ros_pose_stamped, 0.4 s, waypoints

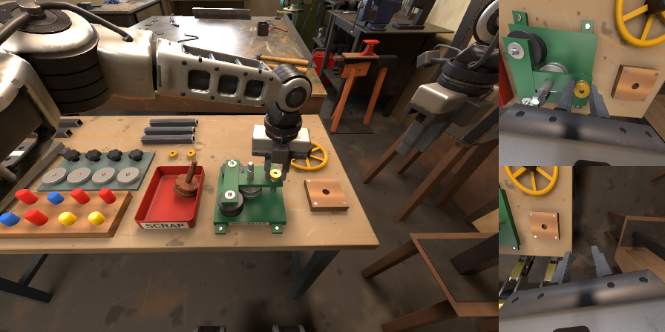R 419 -324 982, 0 0 -100, 29 -96 0, 36. L 437 -63 882, 0 0 -100, -11 -99 0, 27. Base. Head 0 46. Camera 121 0 1233, 70 0 -72, 0 -100 0
right_pose: {position: {x: 0.4190, y: -0.3239, z: 0.9817}, orientation: {x: -0.989, y: -0.148, z: 0.000, w: 0.001}}
right_gripper: {position: 0.0361}
left_pose: {position: {x: 0.4369, y: -0.0629, z: 0.8823}, orientation: {x: -0.998, y: 0.055, z: 0.001, w: 0.000}}
left_gripper: {position: 0.0269}
base: {forward: 0.0000, left: 0.0000, turn_left: 0.000}
head: {pan: 0.000, tilt: 0.798}

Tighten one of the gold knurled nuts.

right_pose: {position: {x: 0.4188, y: -0.3237, z: 0.9817}, orientation: {x: -0.989, y: -0.148, z: 0.000, w: 0.000}}
left_pose: {position: {x: 0.4368, y: -0.0619, z: 0.8824}, orientation: {x: -0.888, y: 0.460, z: 0.000, w: 0.000}}
left_gripper: {position: 0.0159}
head: {pan: 0.001, tilt: 0.795}
